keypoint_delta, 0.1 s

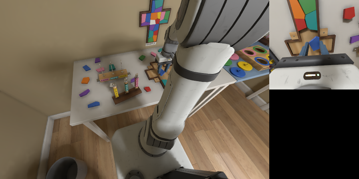R 175 476 476, -1 100 0, -97 -1 -25, 38. Camera 527, 0 82 57, 100 0 0

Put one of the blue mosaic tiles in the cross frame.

R530503486497500484507501516
